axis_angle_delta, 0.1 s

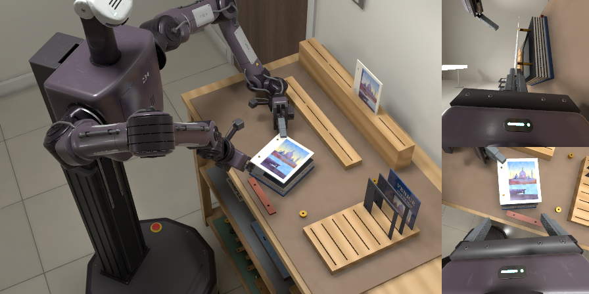R 384 102 153, 25 51 -83, 94 -31 9, 110. L 426 309 82, 46 -89 -5, -1 4 -100, 2. Base. Camera 874 -925 1498, -32 59 -74, 90 42 -6

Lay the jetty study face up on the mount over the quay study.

right position: 0.0 0.0 0.0
left position: 0.0 -0.1 -1.0; rotation: 0.42 0.91 0.00 2.0; gripper: 0.0
base: 0.0 0.0 0.0
